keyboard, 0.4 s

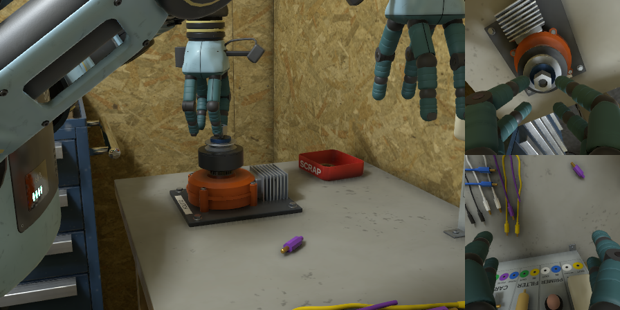R 201 96 588, 0 100 0, -11 0 99, 112, tips 19 -66 131, 19 66 131, -19 66 131, -19 -66 131. L -42 177 850, 0 100 0, -18 0 -98, 28, tips 19 22 131, 19 -23 131, -19 -22 131, -19 21 131. Base. Camera 313, 0 26 97, 100 2 0

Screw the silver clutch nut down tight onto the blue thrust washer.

L> d8 s13 q50
